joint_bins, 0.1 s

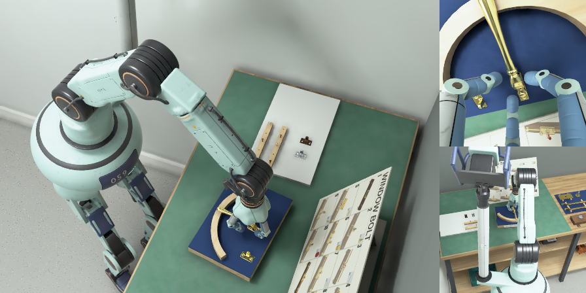R joints -11 32 96 -2 44 -46, 501 100 59, 0 0 -100, 53 85 0, 35, tips 0 -25 146, 23 13 146, -22 13 146. Torso joints 282. Base. Camera 983 -470 1550, -40 39 -83, 72 70 -2

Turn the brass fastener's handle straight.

128 125 128 128 131 128 92 128 121 128 133 131 128 123 131 128 128 128 128 128
